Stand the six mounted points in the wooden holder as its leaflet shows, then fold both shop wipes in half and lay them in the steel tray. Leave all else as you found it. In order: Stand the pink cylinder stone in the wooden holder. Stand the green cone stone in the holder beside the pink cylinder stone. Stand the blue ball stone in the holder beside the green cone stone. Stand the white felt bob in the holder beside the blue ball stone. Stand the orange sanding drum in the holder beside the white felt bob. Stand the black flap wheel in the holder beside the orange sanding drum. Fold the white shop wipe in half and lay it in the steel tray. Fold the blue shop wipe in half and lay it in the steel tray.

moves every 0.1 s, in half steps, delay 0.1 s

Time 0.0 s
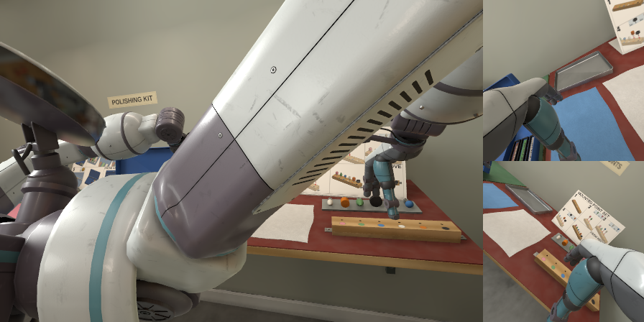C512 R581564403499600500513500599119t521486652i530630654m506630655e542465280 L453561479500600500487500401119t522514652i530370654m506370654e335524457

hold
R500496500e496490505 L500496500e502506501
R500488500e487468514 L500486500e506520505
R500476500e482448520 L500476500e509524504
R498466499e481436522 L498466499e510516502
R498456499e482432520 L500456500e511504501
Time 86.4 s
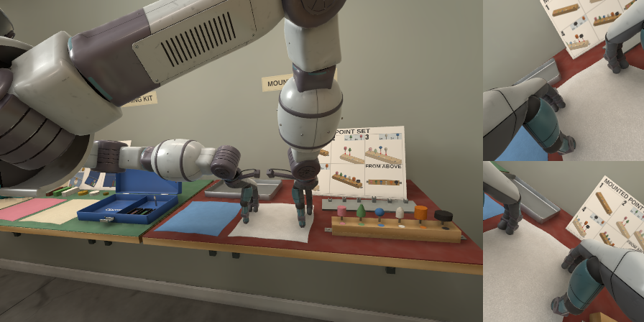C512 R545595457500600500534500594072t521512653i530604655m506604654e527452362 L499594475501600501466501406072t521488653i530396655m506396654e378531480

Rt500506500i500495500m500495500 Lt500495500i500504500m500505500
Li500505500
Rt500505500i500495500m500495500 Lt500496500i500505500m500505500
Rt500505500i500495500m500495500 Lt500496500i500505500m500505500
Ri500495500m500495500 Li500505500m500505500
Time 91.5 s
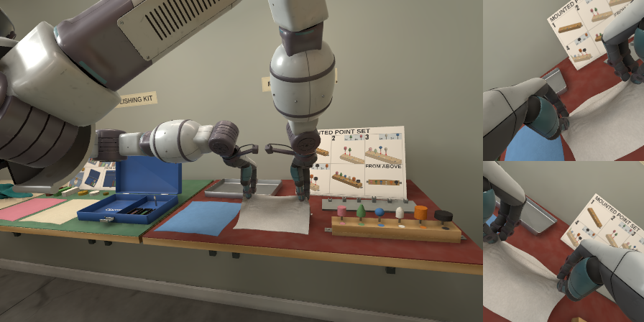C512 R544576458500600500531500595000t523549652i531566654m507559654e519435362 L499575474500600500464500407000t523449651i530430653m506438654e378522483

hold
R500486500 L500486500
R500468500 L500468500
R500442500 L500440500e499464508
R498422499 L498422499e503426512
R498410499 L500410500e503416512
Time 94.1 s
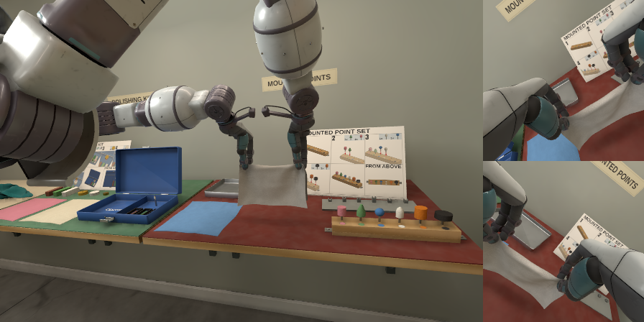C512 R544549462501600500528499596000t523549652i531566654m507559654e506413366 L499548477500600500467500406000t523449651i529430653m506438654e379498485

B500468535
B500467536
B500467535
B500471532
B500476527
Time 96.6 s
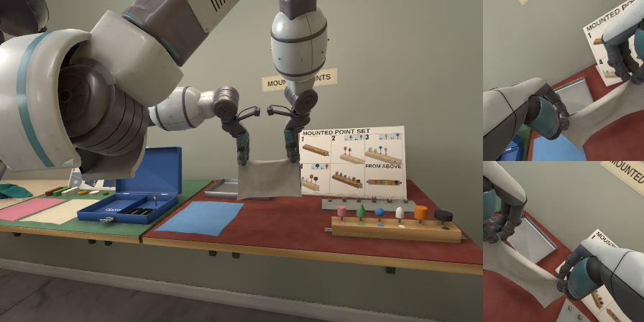C512 R545550488500600500509500600000t523549652i531566654m507559654e525413387 L497549494500600500485500401000t523449651i529430653m506438654e378498479

hold
hold
R487500505500502500500 L488500508500502500500
R471502511500506500500 L473502521500506500500
R444504523500512500500 L448504542500512500500
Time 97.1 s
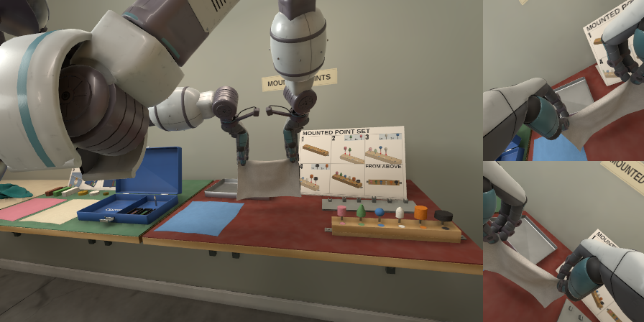C512 R543550488500600500510500599000t523549652i531566654m507559654e524413387 L496549495500600500484500401000t523449651i529430653m506438654e377498479

R419506533500516500500 L426506556498516499500e411502521
R408506537500518500500 L416506565498518499500e401502521
R408504537500518500500e468494541 L416504565498518499500e399504515
R410508534500518500500e487508534 L416508565500518500500e398508511
R409510535500518500500e502520529 L418506568500520500500e398506506
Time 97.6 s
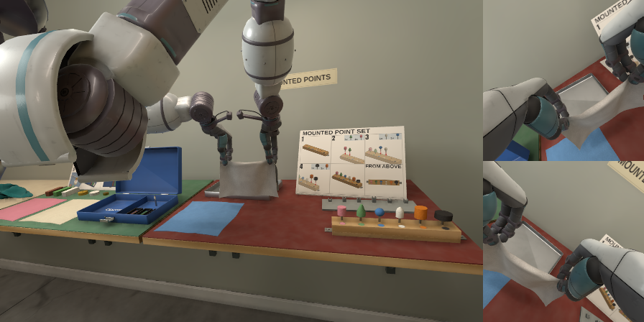C512 R522551498500600500525500597000t523549652i531566654m507559654e516410398 L476550511500600500470500405000t523449651i529430653m506438654e355499484

R415516542500518500500e517538534 L424514571500520500500e409510502
R427522550500516500500e528552539 L434522578498516499500e426516499
R452528557500510500500e539564540 L456530577498512499500e457518498
R482538558499506502500e547576537 L486540570500508500500e490522498
R508544559501504503500e552584530 L511546562e518524499
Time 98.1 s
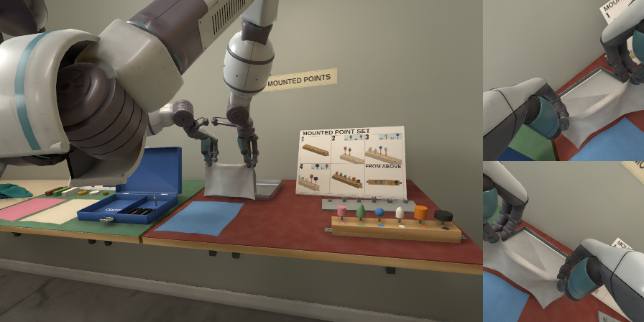C512 R504557511501600499538500592000t523549652i531566654m507559654e520420408 L460556531500600500456499410000t523449651i529430653m506438654e335502485

R523546556e554590527 L524546557e533524500
R527546556e552592521 L528546554501500498500e538524498
R527544556e545592521 L526544554
R526546558e538592522 L523546556
R526546558e524578524 L524546557
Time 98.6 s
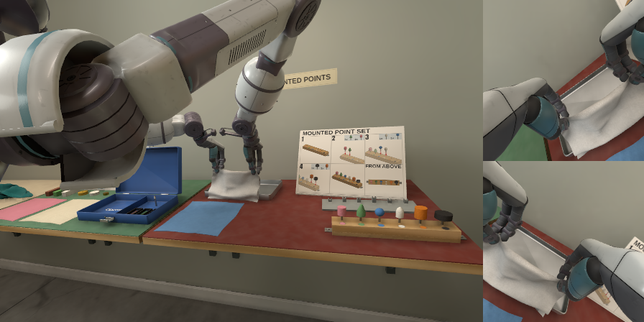C512 R509568524500600499539501592000t523549652i531566654m507559654e532442416 L466567545500600499454499411000t523449651i529430653m506438654e343508485

R527548556e505560533 L527546556
R525546555e501564536 L526546554
R524546557e500564533 L526546554
R527548556 L526548554
R526546558 L528544554
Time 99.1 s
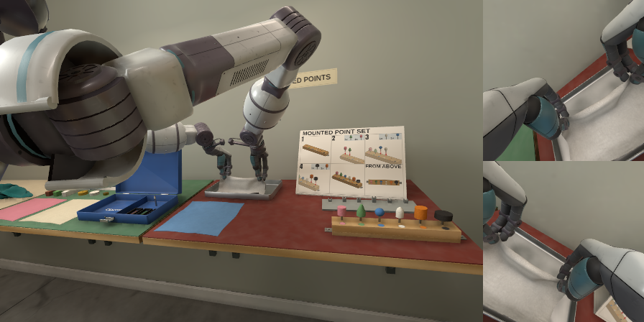C512 R517582540500600499539501592000t523549652i531566654m507559654e534460425 L473581561500600499455499411000t523449651i529430653m506438654e358514482

R524544557 L527544556
R520540549 L524540548
R516530538 L519530535
R510516522 L512516521
R503504508
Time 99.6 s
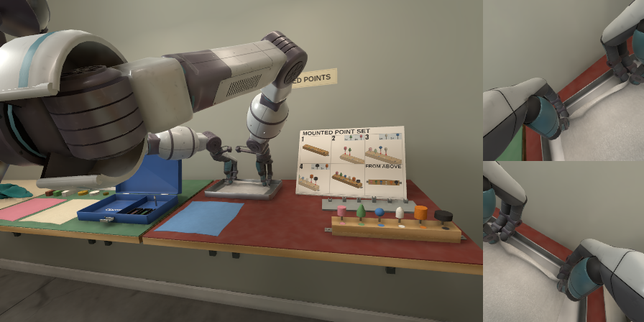C512 R523592553500600499539501592000t523549652i531566654m507559654e528470435 L479591573500600499455499411000t523449651i529430653m506438654e379520476

hold
L501498498
hold
hold
R502502501
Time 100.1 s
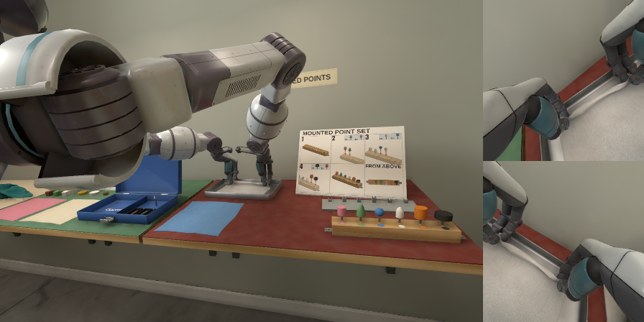C512 R523592553500600500539500592000t523549652i531566654m507559654e527471436 L479591574500600500455500411000t523449651i529430653m506438654e382520475

R501502503 L503500499
R501502503
hold
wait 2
R499498497t500514495i498491496m500499498 Lt501488496i500508497m500502499
Rt499492501i499511501m499520502 L499498497t499510501i500490501m499483502
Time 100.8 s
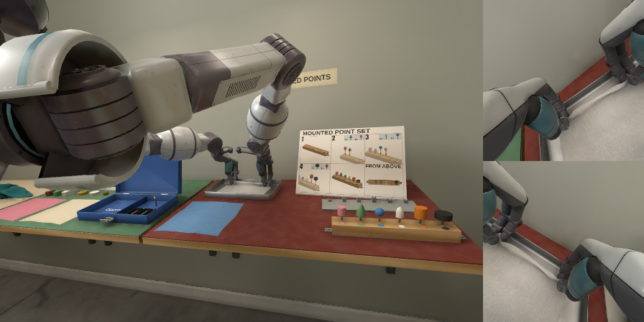C512 R523592554500600500539500592000t523549652i531566654m507559654e527472437 L480591574500600500455500411000t523449651i529430653m506438654e382520474

R498496495t498470502i499528501m499536503 L498496495t498533503i500471502m500468503
R498496495t499463502i500534501m500537502 L498496495t499538503i500473502m500463502
R498494495t499469501i500527500m500523499 L497496497t499532501i500477500m500473500
R499496497i500515500m500512498 L497496497t500515500i500488499m501484498
R499498497t500495500i500506500m500512498 L497498497m501486497
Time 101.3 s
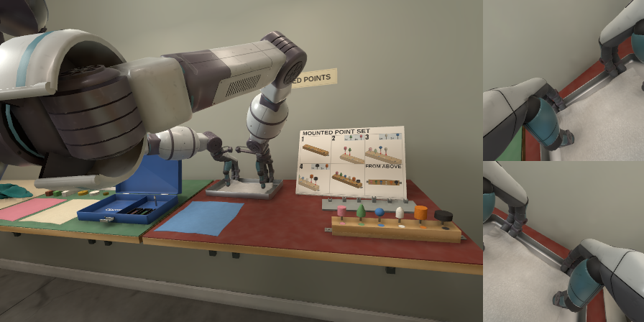C512 R522591552500600500539500592060t522517654i530599655m506596656e527470435 L479590572500600500455500411059t522483654i530403655m506404656e380520475

R497498497t500499500i500502500m500507500 L499498497m500494499
R496496494m500504500 L497496497
R498496495 L498496495m499499501
R498496495 L498494495m500501501
R498490495m500499500 L496490494
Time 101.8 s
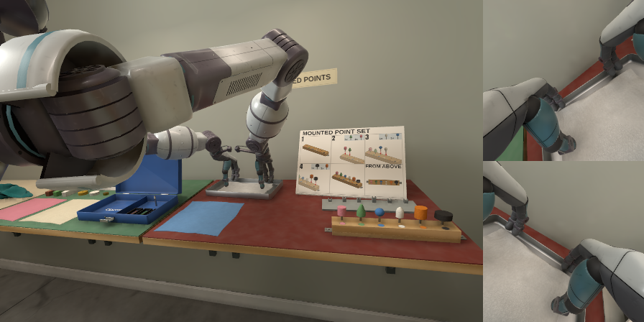C512 R522590551500600500539500592073t521512653i530604655m506605655e528469435 L478589571500600500455500411073t521489654i530396654m506394654e377520477

R497468492e513486482 L495470491m500502500e480478511
R494444489e528486467 L495446487m500501500
R488426477 L488424477
R482426461 L478428461
R467440443500498500500e530466450 L464444440500498500500
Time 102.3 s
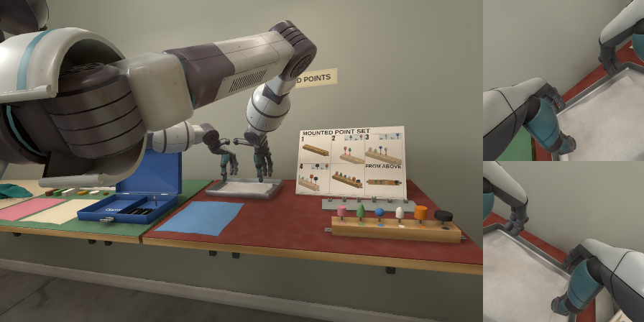C512 R520580548500600500539500592072t521512653i530604655m506604655e533465428 L477578568500600500455500411073t521489654i530396654m506395654e369513480

R454460426 L450462422499496502500
R448480412497498501500 L440482409497494501500e394488515
R443486408497496501500 L440486405497494501500e397486508
R442496401498496499500 L437496397497494501500e403494502
R440502400498496499500 L435504391496494500500e407502497
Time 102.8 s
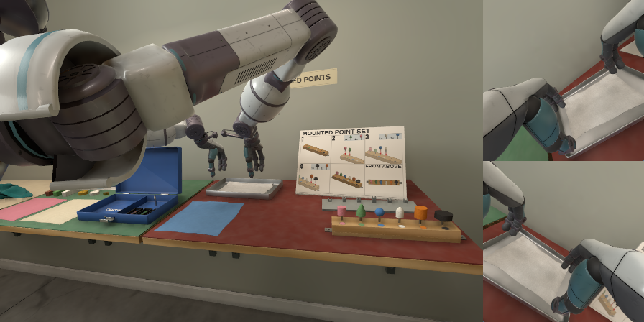C512 R508570529500600501538499593072t521512653i530604655m506604655e541458413 L464569548500600502458502409073t521489654i530396654m506395654e343509485

R438504399 L433506392496494500500e411504492
R437508397497496501500 L431510392497494501500e419506489
R437506397 L432508390e424506488
R437508397497496501500 L432508390497496503500e430508486
R439508402 L435508396497494503500e439508485
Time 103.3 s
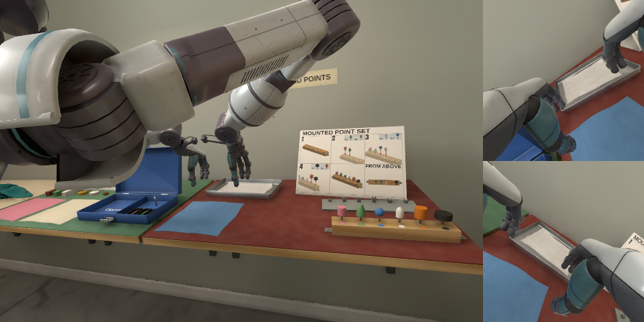C512 R491570503500600501535499594072t521512653i530604655m506604655e548459401 L445570520501600502463502407073t521489654i530396654m506395654e319510483

R446506412497498501500 L441506407497494501500e449506486
R460508433497498501500 L457508430497496503500e465504491
R475506458 L473508457497498503500e480502495
R490504482 L489504480
hold
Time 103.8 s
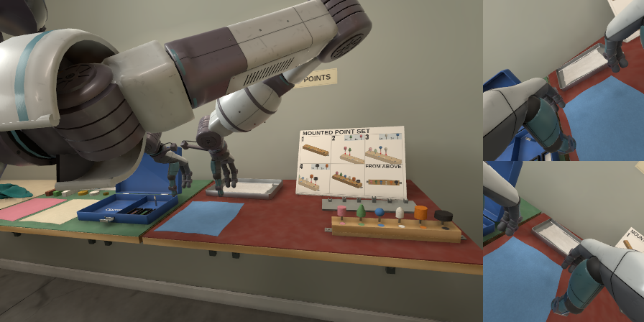C512 R478571483500600501533499594072t521512653i530604655m506604655e550461396 L432571499501600501467501406073t521489654i530396654m506395654e306512480

hold
hold
hold
hold
hold
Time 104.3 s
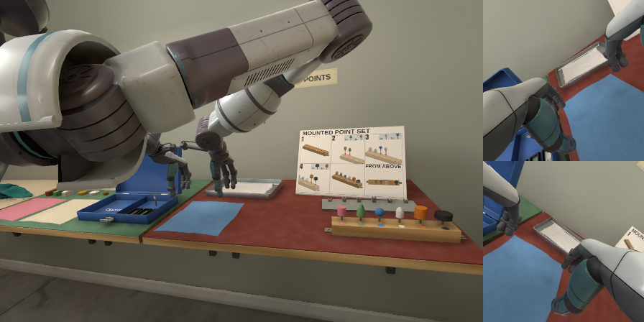C512 R478572482500600500533500594072t521512653i530604655m506604655e550461396 L431571498500600500467500406073t521489654i530396654m506395654e306512480

hold
L498500499
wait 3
R499514497 L500514500
R498532495 L501530498
R497556492500498500500 L500552496500498500500
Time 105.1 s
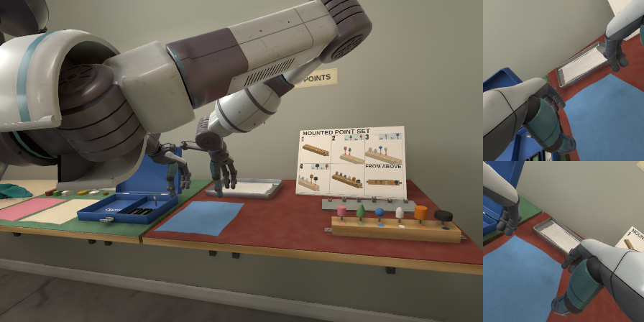C512 R478572482500600500533500594072t521512653i530604655m506604655e550462396 L431572498500600500467500406073t521489654i530396654m506395654e306512480

R496570494 L500564496e502534495
R497570492 L500568496e501532494
R496560494 L500558496e501528494
R498548495 L500546496
R499538497 L499538497
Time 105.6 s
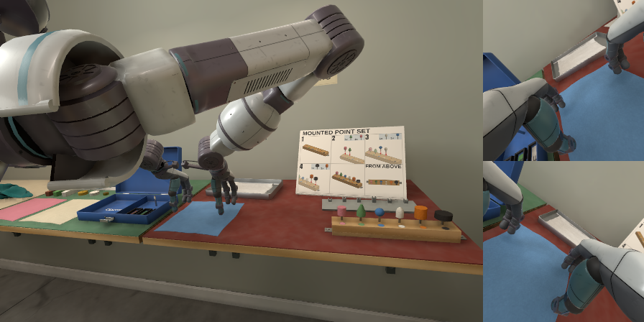C512 R477589480500600500532500595072t521512653i530604655m506604655e549469404 L431588497500600500468500405073t521489654i530396654m506395654e307520479

R500528500 L500528500
R500524500 L500524500
L500512500
R501510498 Lt500500499i500501500
L500508500t500497500i500503500m500502500
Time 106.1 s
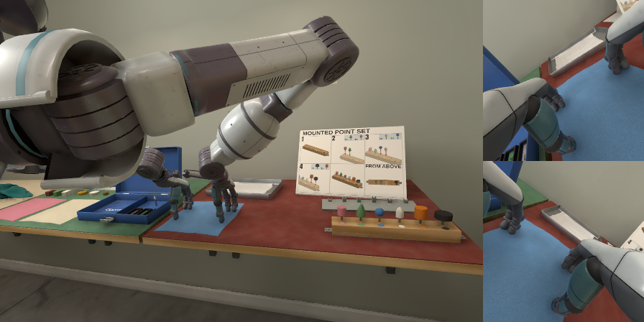C512 R477595480500600500532500595072t521512653i530604655m506604654e548473407 L431594497500600501468501405073t521489654i530396654m506396654e307525478

Lt500494500i500505500m500503500
R501508498t501500500 Lt500495500
R501506498 L500504500t500497500i500502500
R503502499 L500502500
hold
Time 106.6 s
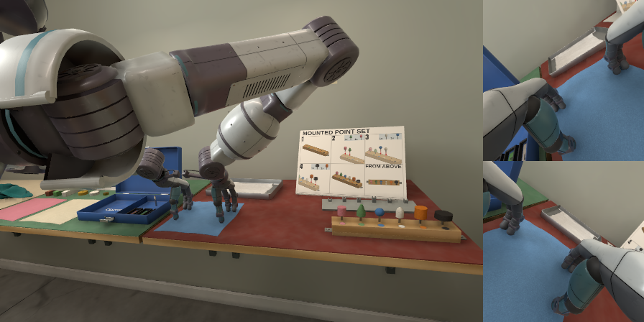C512 R477595480500600500532500595072t521512653i530604655m506605654e549473407 L431594497500600501468500405070t521488653i530400654m506396654e307525478

Rt501499500 L500502500t500499500
Li500499500
R500502500
Rt500501500i500499500m500498500 Lt500497500i500501500m500503500
Rt500505500i500496500m500495500 Lt501489500i500506500m500505500
Lt501480498i500512499m500508499
Ri500495500m500495500 Lt502473496i500516498m500511499
Rt500505500i500495500m500495500 Lt502475495i500516497m500512498
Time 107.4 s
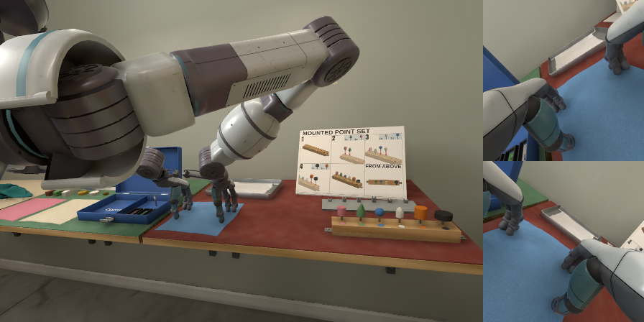C512 R477595480500600500532500595068t521513653i530601655m506601655e549473407 L431594496500600500468500405058t522481653i530405654m506400654e307525478

Ri500495500m500495500 Lt501482496i500514498m500512499
Ri500495500m500495500 Lt500488497i500512498m500511499
Rt500505500i500495500m500495500 Lt500491499i500509499m500509500
Rt500505500i500494500m500495500 Lt500492499i500508499m500508500
R501502498i500494500m500495500 Lt500493499i500507499m500507500
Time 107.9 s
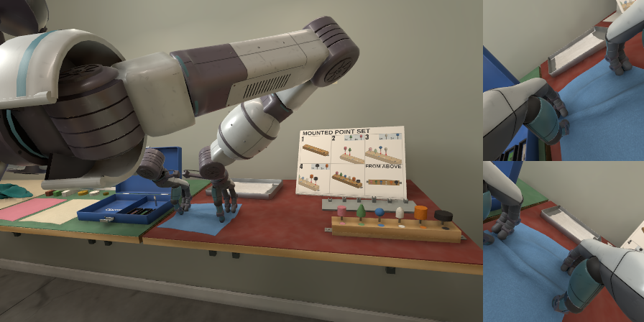C512 R477595480500600500532500595060t521516653i530596655m506596655e549473407 L431594497500600500468500405012t523453648i530425651m506417652e307525478

Rt500505500i500494500m500495500 Lt500493498i500507499m500507499
Rt500505500i500494500m500495500 Lt500493498i500507499m500506499
Rt500505500i500493500m500495500 Lt501493498i500507498m500506499
Rt500506500i500493500m500495500 Lt501493498i500507498
Rt500506500i500493500m500495500 Lt501492498i500509498m500504500
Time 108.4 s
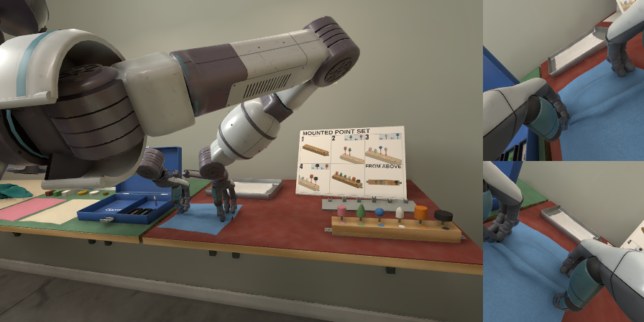C512 R477595480500600500532500595047t521520653i530588655m506588655e549473406 L431594497500600500468500405000t523445647i530432651m506428651e307525478

Rt500506500i500492500m500495500 Lm500503500
Rt500506500i500491499m500494500 Lt502491498i499510497m501504500
Rt500506500i500490499m500494500 Lt502490497i499511496m501504500
Rt500506500i500491499m500494500 L500500500t502489496i499512495
Rt500507500i500494500m500494500 Lt502488495i500513495m500504499
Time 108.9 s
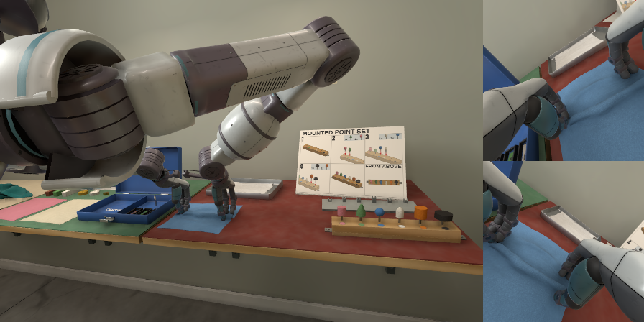C512 R477595480500600500532500595031t521527654i530578655m506580655e549473406 L431594497500600500468500405000t522444649i530432653m506433652e307525478

Rt500508500i500494500m500494500
Rt500505500i500494500m500494500
Rt500504499i500493500m500494500 Li499513495
Ri500493500m500494500
Ri500493499m500494499
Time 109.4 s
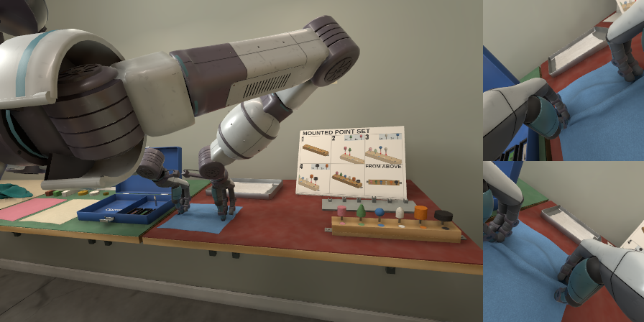C512 R477595480500600500532500595020t521530654i530569655m506571655e549473406 L431594496500600500468500405000t522444649i531433653m506436651e307525478

Ri500493498m500494499 Li498513495
Ri500496499m500494500
Rm500495500 Lt502487495
Rt500509499i500498499m500499499 Li500514494m500502499
Rt501519496i499490496m500496497
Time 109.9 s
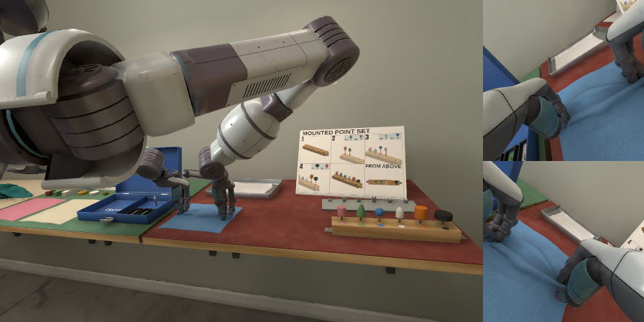C512 R477595480500600500532500595010t521532653i530561655m506563655e549473407 L431594497500600500468500405000t521444649i529433654m506436651e307525478

Rt503528492i499485493m500494496
Rt503528491i499483492m500493496
hold
Rm501496498
Rt503523492i500484493m501496499
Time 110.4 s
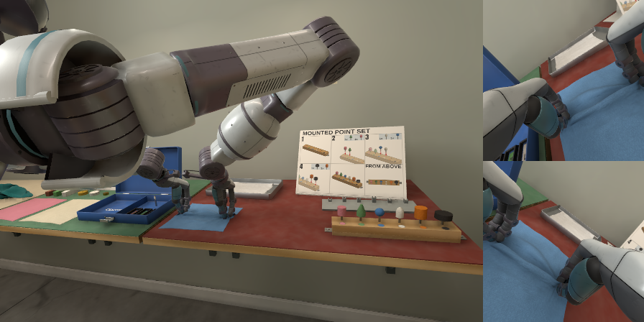C512 R477595480500600500532500595000t521542652i529559654m506558651e549473407 L431594497500600500468500405000t521444649i531433653m506437651e307525478

hold
Rm500495498
R500500500t503524492m500495498
R500494500 L500496500
R500486500m501495498 L500488500
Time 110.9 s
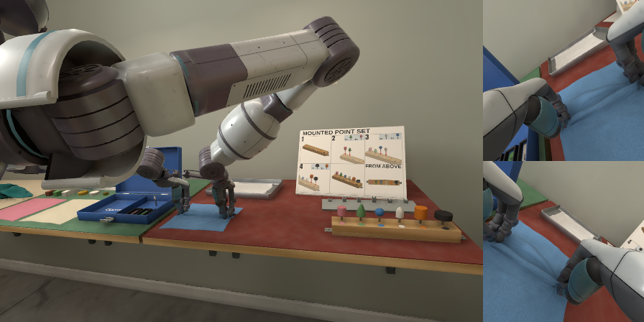C512 R477595480500600500532500595000t521541652i528559654m506557652e549473407 L431594497500600500468500405000t521444649i531433653m506437651e307525478

R500470500500498500500t504525492 L500468500m500502500e498478505
R500452500 L502450501500502500500e497466507
R500436500500496500500 L503434499500504500500e497460507
R498432499 L503434499500504500500t503487495i498515495e497462507
R498444499500498500500 L501446498t500510504i499498501m500496503e498468505
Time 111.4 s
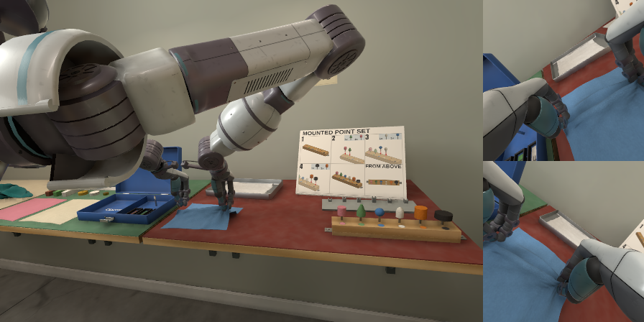C512 R477585480500600500530500595000t521542653i528560654m506558653e550468401 L431584497500600501466500406000t522444649i531433653m506437652e306519479

R497460501 L500460500498502499500t500506504i499501501m500499503
R499480502498498499500 L501480503t500504503i499503500
L501496503t500499501
Lt501493498i500506498m500503499
Lt502483494i500512495m500506497
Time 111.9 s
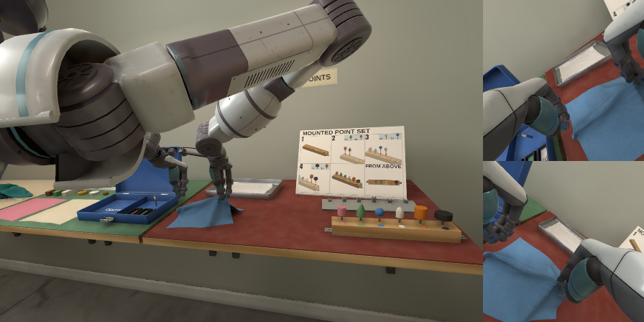C512 R476576480500600500529500596000t521542653i528560654m506558653e551463397 L431575496500600500465500406000t521450653i530434655m506436655e306514479

Lt502485495i500511496m500505497
Lt501494498i499505498m500501499
Lt501500500i499501500m500499501
Lt500500499m500499500
L498500499
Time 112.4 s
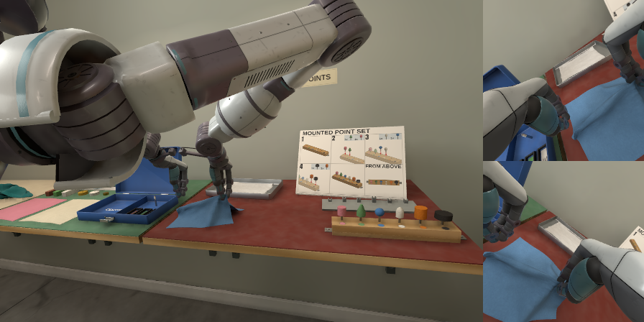C512 R476576480500600500529500596000t521542653i528560654m506558653e551463397 L432575496500600500465500406000t521448653i530435655m506438654e306514479

Li500502499
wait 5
Lt501498500
R498498499
hold
hold
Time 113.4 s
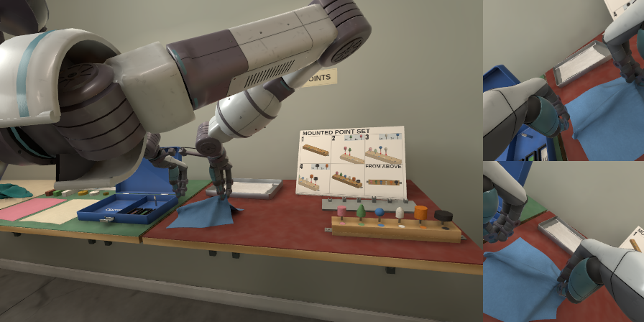C512 R476576480500600500529500596000t521542653i528560654m506558653e551463397 L431575496500600500465500406000t521450652i530435654m506437654e305514479

hold
R500510500 L500510500
R500524500 L501522498
R500540500 L501540498
R501546503 L500548500
R501542503 L499544502e502518496
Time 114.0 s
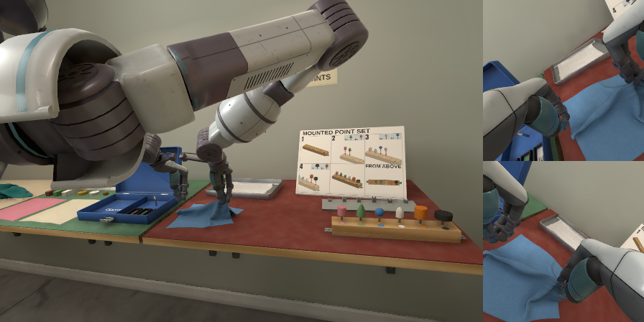C512 R476582480500600499529500596000t521542653i528560654m506558653e550465400 L431581496500600500465500406000t521449653i530435655m506437654e306517479

R500530500 L500530500
R499514497502500501500
R499506497 L499506497
Lt501493498i500505498m500502499
Lt502484495i499511496m500505498
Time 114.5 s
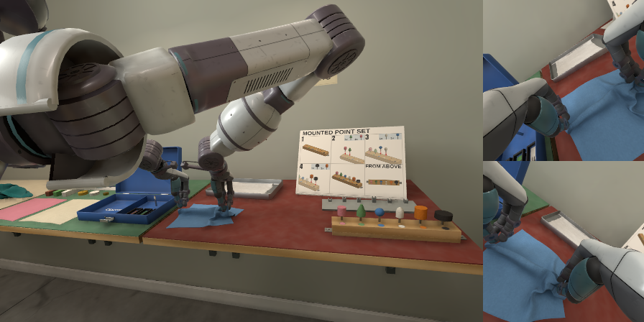C512 R476587480500600500529500596000t521542653i528560654m506558653e550469403 L431586496500600500465500406000t521449653i530435654m506437654e306520478

Lt504476490i499517493m501508497
Lt503480492i499514494m501505498
R500500500500498500500 L505498498500504500500t502488495i500509496m500502499
R500498500500492500500 L513498495500510500500t501496498i500504499m500499500
R500498500500486500500 L520500494500514500500t500502500i501500500m499498501
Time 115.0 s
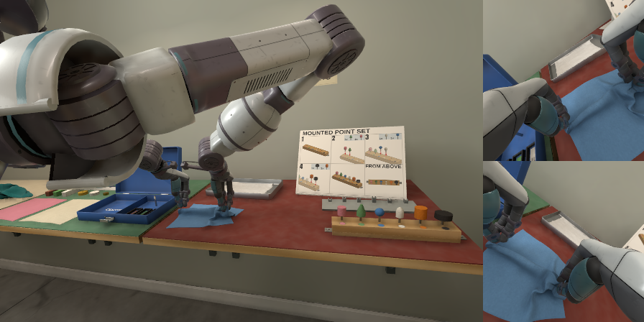C512 R476587480500600500528500596000t521542653i528560654m506558653e550469403 L432586496500600500464500407000t520447652i530435654m506439654e306520478

R502500501500484500500 L523500493500516500500
R502502501500488500500 L518500495500512500500m500500501
R500500500500494500500 Lt502491497i499507498m500503499
Lt503481493i499513495m501507497
L500500500t504477490i498516493m501508495
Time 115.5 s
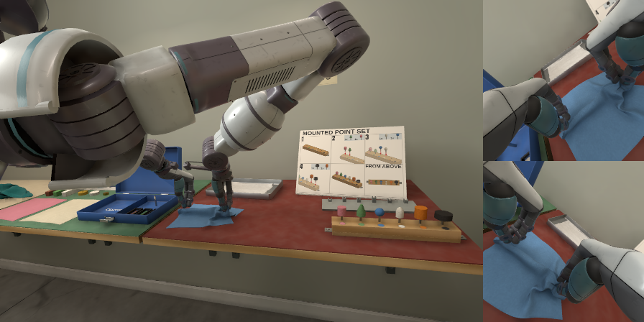C512 R476587480500600500518500598000t521542653i528560654m506558653e551468400 L436586495500600500454500411000t520448652i531436655m505438654e308520479

Lm501507496
hold
L498500495t503481492i499513494m500504497
L495498482t502488495i500509496m500502498
L490498465t501496498i500503498m500499500e492498499
L482496443t502491496i499507497m500502499e488500497
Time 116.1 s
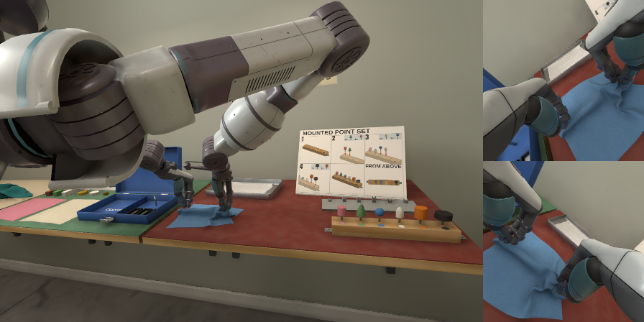C512 R476587480500600500518500598000t521542653i528560654m506558653e551468400 L436586493500600500454500411000t520446651i531436654m505439653e307520479

L477498430t503482492i498513494m501506497e485506495
L479508431t504480492i498515494m501507497e488514492
R500500500 L483518446t504480492e494516493
L492528470
L497536488m501505497
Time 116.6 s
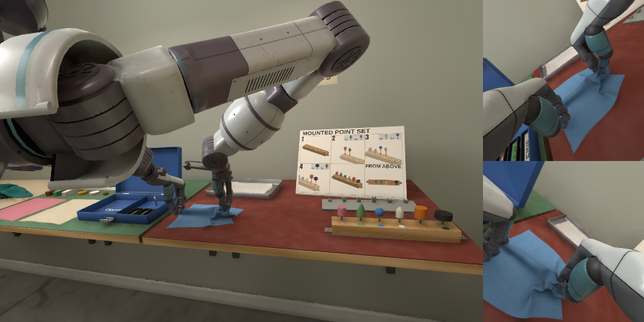C512 R476587480500600500518500598000t521542653i528560654m506558653e551468400 L430587477501600500454501411000t520445651i531436654m506439653e304522477

L499532493t503486494i499511495m500503498
L495524487t502493497i500506497m500501499
L490512474t501501500i500501500m499498501
L488502464t500504501i500499501m500497501e496504498
L487500457t501497499i499504499m500502500e498502499
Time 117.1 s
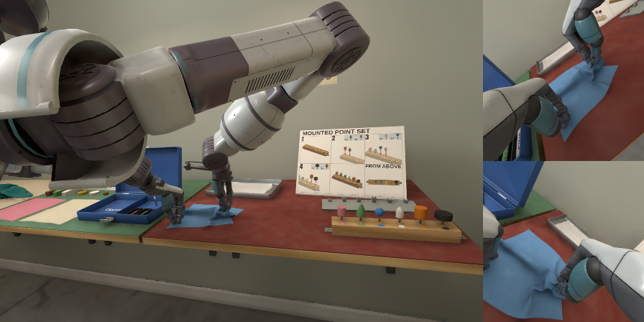C512 R476587480500600500518500598000t521542653i528560654m506558653e551468400 L429594474500600500455500411000t520445651i532435654m505438654e303527476

L487502457t502486495i499512495m501506498
L488502459t503479491i498517492m501509496
L488494464i498515493
L492474474t504481492
L496458485e503474508
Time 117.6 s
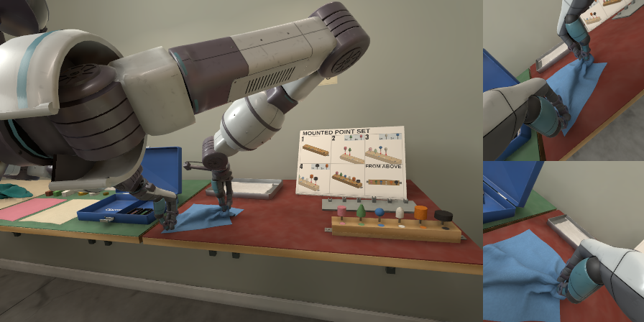C512 R476587480500600500518500598000t521542653i528560654m506558653e551469400 L425594463500600500455500411000t520445650i532437654m505439654e302529475

L500458496i497514494
L500468500t504481492
L500486500i497515493m501505496
R500500500
hold
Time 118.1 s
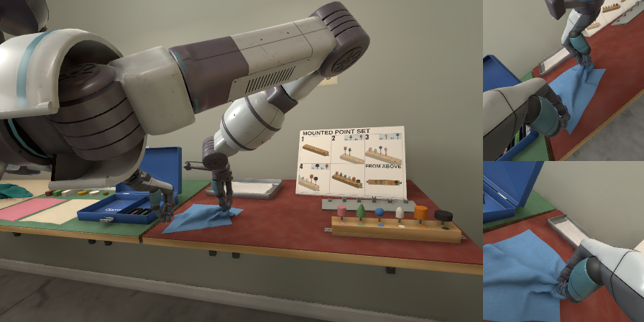C512 R476587480500600500518500598000t521542653i528560654m506558653e551468400 L425585461500600500454500411000t520444650i531436654m505439654e303525476

Lt504486495i499512495m501504498
L502500505t503491496i500508496m501501499
L506500516t502509501i501491501m500490501
L509502528t501533503i501473503m498471504
L511502538t500542503i501459502m499457504
